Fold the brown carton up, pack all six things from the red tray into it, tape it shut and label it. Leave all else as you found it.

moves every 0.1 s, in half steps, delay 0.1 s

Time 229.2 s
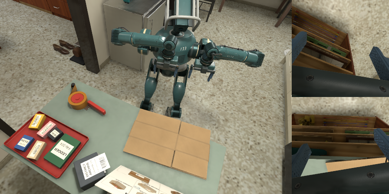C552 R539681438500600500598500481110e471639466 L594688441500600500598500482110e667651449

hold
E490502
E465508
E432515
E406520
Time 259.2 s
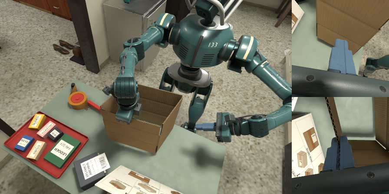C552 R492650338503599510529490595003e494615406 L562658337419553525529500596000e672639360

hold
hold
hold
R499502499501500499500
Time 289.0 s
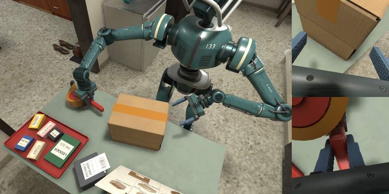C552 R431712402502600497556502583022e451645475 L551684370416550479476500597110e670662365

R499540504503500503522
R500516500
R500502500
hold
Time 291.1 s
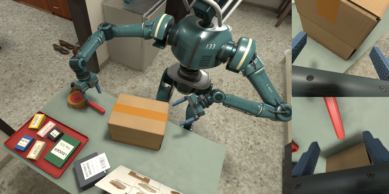C552 R442693399527594480556501583080e451640481 L551684370416550479476500597110e670662365

R572456468465502447500 L478514504
R573462466463502448500 L473518506
R580474465465502449500 L473516506e470520494
R586508464471502458500 L473516506
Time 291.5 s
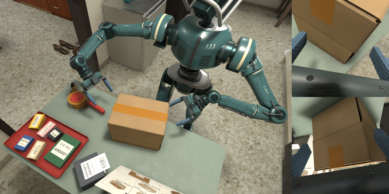C552 R459685391559568457558501581110e451641485 L546687371416550479476500597110e666666364

R582538466479500470500 L476516505e475532507
R551532479489500485500 L486510504
R518512495 L496502502
R503500500499500499500 L500500500500498500500
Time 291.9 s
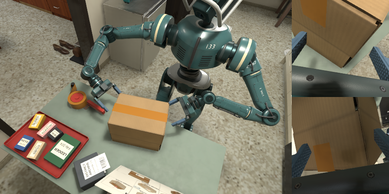C552 R473690386570550449559500581110e452647485 L542690372416550479476500597110e660671365

hold
hold
R525508487 L472494499
R548512476e499504489 L446490497
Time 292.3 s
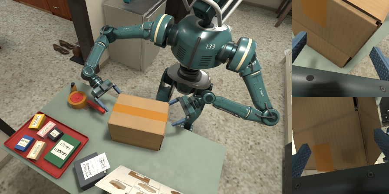C552 R473690385570550449559500581110e452647485 L541690372416550478475500597110e660671365

R548510479 L446492500
R536500490 L462496503
R535494500 L474492511
R534486501 L478482515502510504500
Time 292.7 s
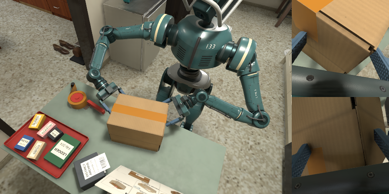C552 R479691382567551446563501578110e452647484 L533689371418552475471501596110e649675363

R533462500506488497500 L479456514507512504500
R534436501512486492500 L481432512514512505500
R537426501519488476500 L483422509526514513500e499458472
R541430499526492462500 L485424508538514523500e519464482
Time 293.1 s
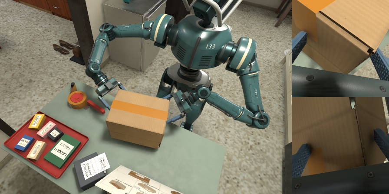C552 R479680382567552447565494576110e452644485 L533679371418552478469493595110e646672360

R542442498533498454500 L485436502548510527500e527478494
R542452495539502451500 L484448499555506528500e523490502
R541458491541506451500 L483456498558502525500e514498502
R539462487540508453500 L483458495558498522500e506504503
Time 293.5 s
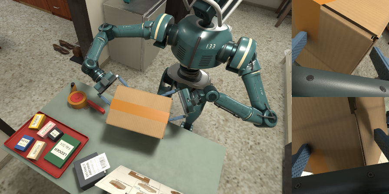C552 R482669381576543450565455561110e451642483 L534666368410543492470454584110e652667359

R537472482542510457500 L483468492556496518500e497506503
R536482481546512458500 L481480491559494513500e492508503
R533488478546516461500 L481488488560492508500e487508502
R530492476546520464500 L481490485558488507500e483510501
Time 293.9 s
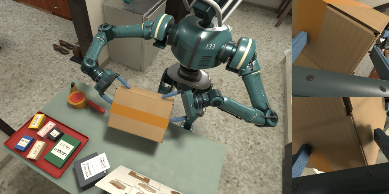C552 R483664377576539449558423527110e451642480 L534661362408540497465423553110e654668360

R530496476546522464500 L481492483557486503500
R528500472548522465500 L479496481557484500500
R527508470551522468500 L478504480558486498500
R527516470554520467500 L476514481559488494500
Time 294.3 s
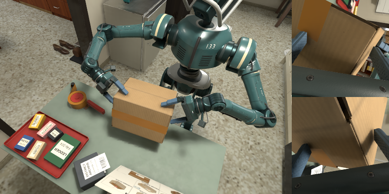C552 R482664373571547448545412483110e450640477 L534662356412548501453413512110e651667358

R528522472554518467500 L476520481559488491500
R528526472554520470500e501500445 L475524483559488488500
R528528472554520473500e503494443 L475528486559488486500
R527534473555520474500 L474532487559488483500
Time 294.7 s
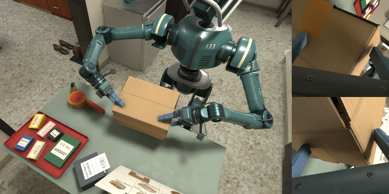C552 R482670369569559458528425440110e450638468 L533667349421560514439426473110e645666356

R527548473556516470500 L473548489560490481500
R527562476556514467500 L473562492561494483500
R529572477558514469500 L474572496563494481500
R530574479558514469500 L474574499563494481500
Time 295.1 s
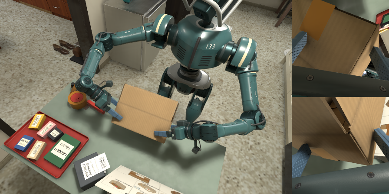C552 R481682366574565481513458410110e452639453 L533680344435565540426459446110e635665354

R529574483556514467500 L476572503560492478500
R530574484554514470500 L476572505555492477500
R529568486533514478500 L476566508536490490500
R528558484 L475556510
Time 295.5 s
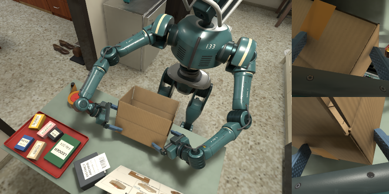C552 R482698366583556504505499400110e462646433 L533696342450556566420500440110e619665354

R525544485 L475542513504488504500
R522532482 L475532510
R508516485 L484516499
R492504490 L498502490
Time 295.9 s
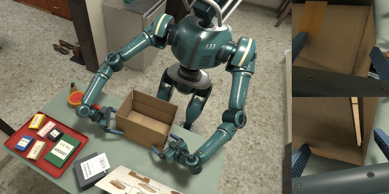C552 R483706366584554505505501400110e468652428 L533704342450554568420502440110e615667356

R479498497 L513496485
R468498506 L526498480
R475498504 L520498483
L507498493
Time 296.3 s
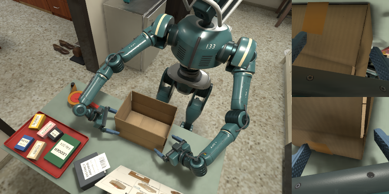C552 R478706366585553500501500400110e469653427 L536703339446553566423501436110e619667356

hold
hold
R467458516500500506500e471466523 L541466481494500503500
R437418534495494512500 L577432465488500508500
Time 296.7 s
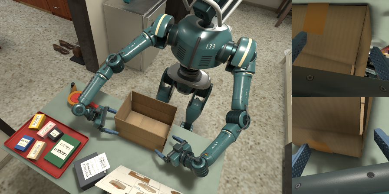C552 R477705366585553500501500400110e469652426 L538702338446553565423500436110e619667356

R442414547479476514500 L572410476470502519500
R459434552465458515500 L547404496452504529500
R471454550457446515500 L530402506441504536500e594492509
R485470546451436515500 L522398512437506537500
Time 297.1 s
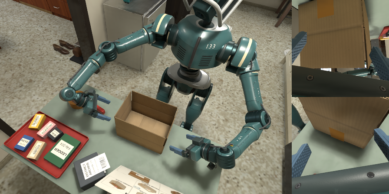C552 R465688376578563507523482405110e460641436 L552682334437560549425469441110e641664354

R492480544450432514500 L521400513435508539500
R494482543448432513500 L519402515434510540460
R494482543448434513500e477476552 L519416517435514539460
R492482541448434513500 L521430522435518536460
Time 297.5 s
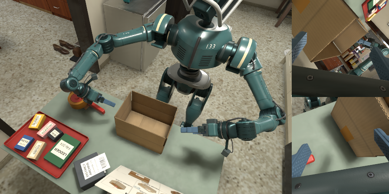C552 R463683386564575517568455442110e454636446 L556660337421557523439426473106e658661358

R492482541448432513500 L521446524435522536460
R492482539448432513500 L521458527435526533460
R492482536448434513500 L518466527435530530460e530518530
R493482537448434513500 L513472525436532529460
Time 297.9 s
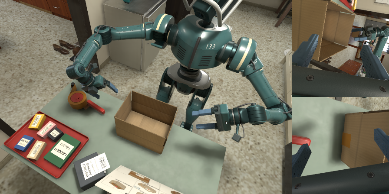C552 R461679395548587514587451504110e450632459 L561649343411543512460412525070e669662364

R493480537448432513500 L499486516436534523460
R495480536448434513500 L485502505434536516460
R492478539447436514500 L466520493435540509460
R488474546447442517500 L452532484437544505462
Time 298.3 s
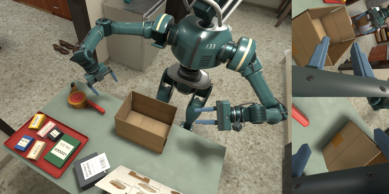C552 R460675403536593498573473563110e449631476 L560647345408536516487433573034e669667367

R478472558470486519500 L445538480436544502500
R465474568497540516500 L445542477436544499500
R461476567512572511500 L445544475435542498500
R464480561519582506500 L445542475436542499500
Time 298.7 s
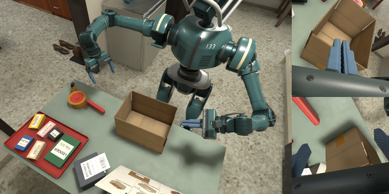C552 R454669417522596482578494563110e453629497 L548656341415546527516475595000e653669360

R466484558523582504500 L464528483456528501500
R466484558523582504500 L487510494483510501500
R466482561522584506500
R466484561522584506500
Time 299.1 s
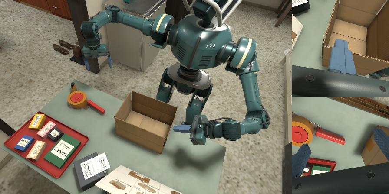C552 R446665430507599489600493503110e457627507 L541661338420553528533500595000e643668356

R466486561517584502500e510502522
R467486564513584501500e514504526
R467486567508586500500e517504532
R467486570504586498500
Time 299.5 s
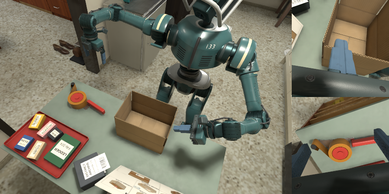C552 R438661444500600499581499441110e460627512 L541661338420553527532500595000e643668356

R467488570501586499500
R467488567501586499500
R467488567501584499500e527488533
R467488567500582500500e532470534
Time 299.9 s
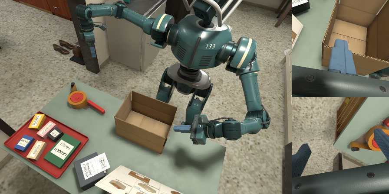C552 R431658459500600500526500404110e466627520 L542661338420553527532500595000e643668356

R478492545500556500500e524470524
R494496516500522500500
hold
hold
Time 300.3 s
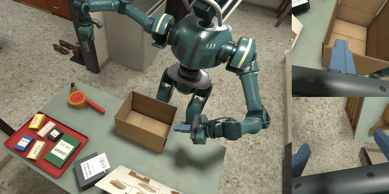C552 R427657467500600500493500400110e470622525 L542661338420553527532500595000e643667356

hold
R500500500 B499499502
B497497505
B496493510
B495490514
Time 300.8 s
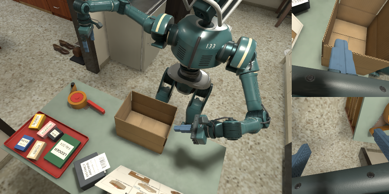C552 R427657466500600500494500400110e470622525 L542661338419553527531500595000e644667358

B493487519
B491484523
B490482527
B488479531
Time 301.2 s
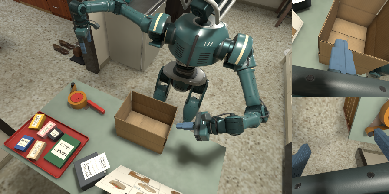C552 R423657463500600500500500400110e462622524 L545661341418553522526500597000e645667366

B487477534
B486474538
B485472541
B484470544
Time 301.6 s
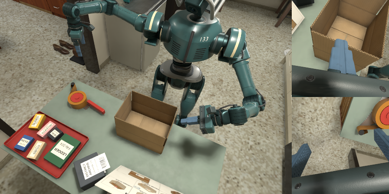C552 R416657455500600500510500401110e449622520 L551661347416553513516500599000e648667383

B483468547
B482466549
B481464551
B481463553
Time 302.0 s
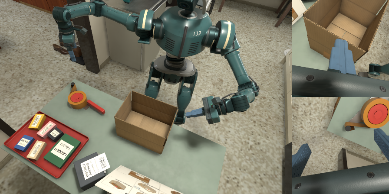C552 R409657444500600500524500403110e432622512 L558661356415553501501500600000e648667405

B481462556
B480462556
B480461557
B479460557
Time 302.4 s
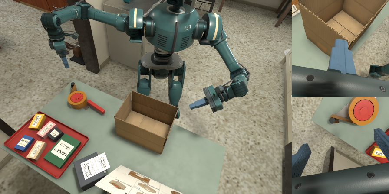C552 R402657429500600500541500409110e413622501 L563661368416553487484500599000e645667432

B479460558
B480461558
B480461557
B480461555
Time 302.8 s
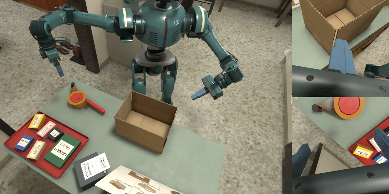C552 R398657413500600500556500417110e396622485 L567660382420553472467500594000e636667459

B480462554
B481464553
B482465552
B482466550
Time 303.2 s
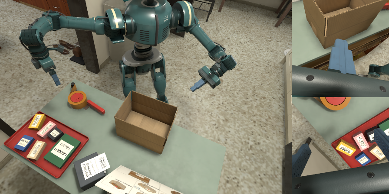C552 R396657396500600500569500428110e382622467 L569661395426553459451500587000e623667482

B483468546
B484470543
B485473540
B486475537
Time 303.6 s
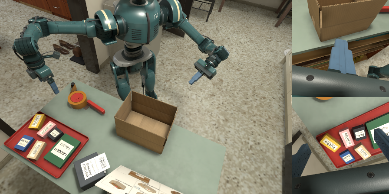C552 R397657382500600500579500439110e373622451 L568661406433553448439500579000e609667501

B488477534
B489479531
B490482527
B491485522
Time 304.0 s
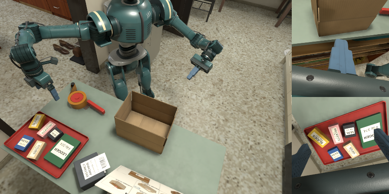C552 R399657372500600500585500448110e368622438 L567661414439553441431500572000e598667513

B493488517
B495491514
B497494510
B498497505
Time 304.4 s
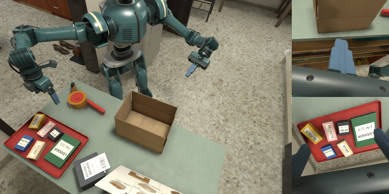C552 R401657367500600500588500453110e366622430 L566661418442553438427500568000e591667519

hold
hold
hold
hold
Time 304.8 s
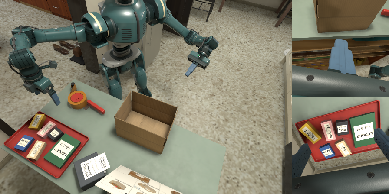C552 R401657366500600500589500454110e366622429 L566661419443553437426500567000e590667520

hold
R507536466
R512572432500498500500
R514586420
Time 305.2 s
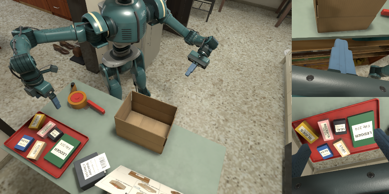C552 R402662361500600500589500454110e366622427 L566661419443553437426500567000e590667520

R514586420500498500500
R515586423
R515586423498498499500
R514586420
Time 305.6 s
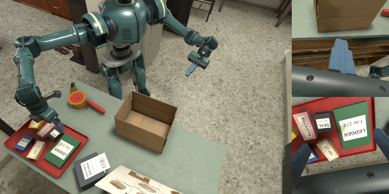C552 R405681344500600501589500455110e374625414 L566661419443553437426500567000e590667520

R514580427
R508548456497498501500
R502516486
hold
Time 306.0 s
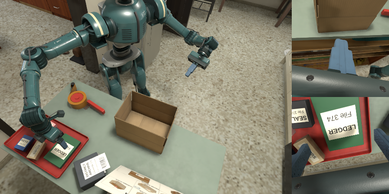C552 R407695332500600500590500457110e383631403 L566661419443553437426500567000e590667520

hold
R495548484
R489594471
R488600473
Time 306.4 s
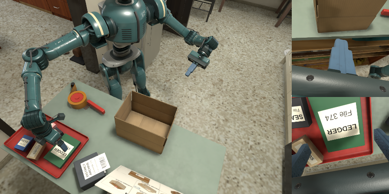C552 R407702330500600500590500457110e385632402 L566661419443553437426500567000e590667520

R491582482500502500500
R494562492
R499548497500500500460
R501526498500500500460
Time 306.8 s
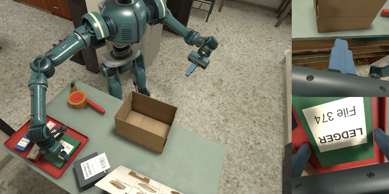C552 R405719327500600500590500456110e392639397 L566661419443553437426500567000e590667520

R500508500498500499460
R498502499498500499490
R498502499500500500490
R500502500500500500490
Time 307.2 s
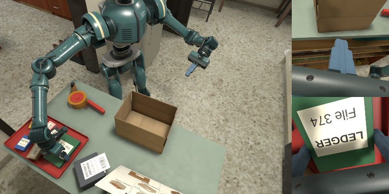C552 R405720327500600501590500456105e393640397 L566661419443553437426500567000e590667520

R500502500498500499500
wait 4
R500464500
R502426501498498499500
R512396515500490500500
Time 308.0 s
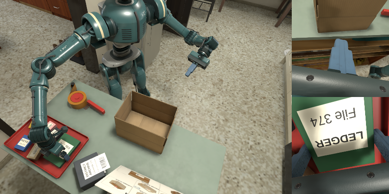C552 R405718327500600500590500456105e392639397 L566661419443553437426500567000e590667520

R528388530500480500500
R546400551500464500500
R563418571502452501500
R575434584502444501500
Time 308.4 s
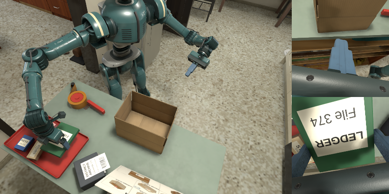C552 R411696333500600499596500471105e383631403 L566661419443553437426500567000e590667520

R581444586500440500500
R582448588502438501500
R582450590502438501500
R582450588503440499500
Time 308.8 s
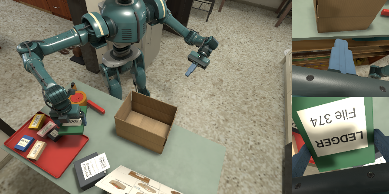C552 R428683352499600499599501515105e378627409 L566661419443553437426500567000e590667520

R584452585503440499500
R593454577502440501500
R603458565502444501500e553514448 Le500500500
R614466544500448500500e577512433
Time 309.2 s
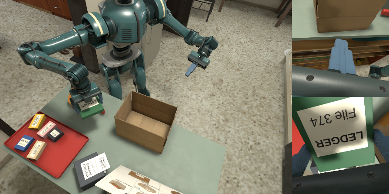C552 R447672370500600499582500557105e381628405 L566661419443553437426500567000e590667520

R622474519500456500500e596510426
R625486497502466501500
R626492481500472500500
R625496472501476498500
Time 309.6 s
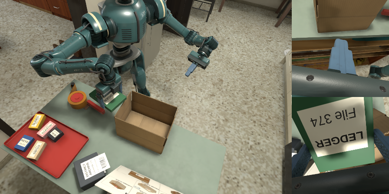C552 R473666375499600500559500581105e402631390 L566661419443553437426500567000e590667520

R625496467501478498500
R627496466498478499500
R618498469498480499500
R571500481
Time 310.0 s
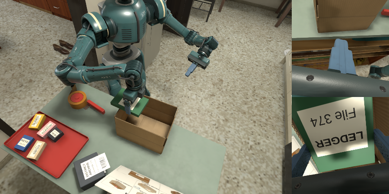C552 R501666368499600501543500590105e430632382 L566661419443553437426500567000e590667520

hold
R499498497499500497500
hold
R500508500
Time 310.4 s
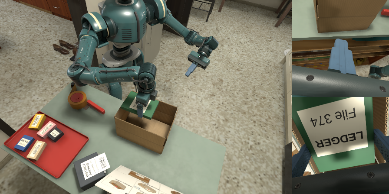C552 R510666366500600500538500592105e439631382 L565661419443553437426500567000e590667520

R501550498e494514500
R499594497e487534502
R498614499e486546504
R502616501e492546506
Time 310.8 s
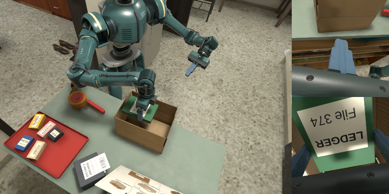C552 R510677366500600500538500592105e438635382 L566661419443553437426500567000e590668520

R502614501e496542507
R500612500
R501600498
R501584498
